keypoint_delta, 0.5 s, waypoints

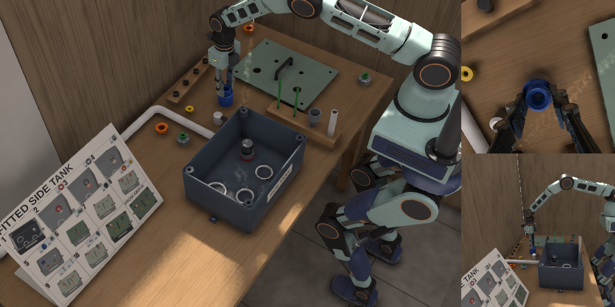R -28 1249 1309, 0 100 0, 64 0 77, 37. Base. Camera 1324, -1 78 63, 100 1 0

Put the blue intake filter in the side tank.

R500472499506500507494500493 B500500500
